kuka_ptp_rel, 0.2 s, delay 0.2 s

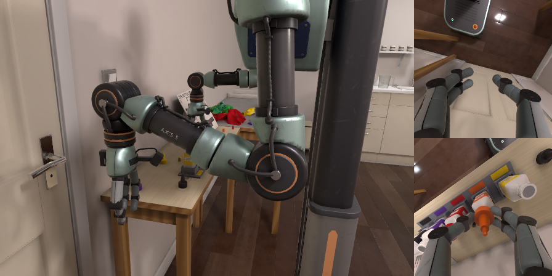R joints -10 48 98 47 -86 -55, 379 -467 150, 0 -1 -100, 48 88 -1, 25, tips 0 -21 145, 12 20 146, -12 21 146. L joints -14 6 126 6 -113 -74, 328 253 183, 0 0 -100, -22 98 0, 34, tips 0 26 145, 12 -25 146, -12 -25 146. Torso joints 893. Base. Camera 29 759 513, 23 -93 -28, -97 -24 2

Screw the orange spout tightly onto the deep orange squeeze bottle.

R: PTP_REL {A1 0.20, A2 -0.28, A3 -0.01, A4 -0.21, A5 -0.35, A6 16.93}
R: GRIP(10.0)
L: GRIP(34.3)
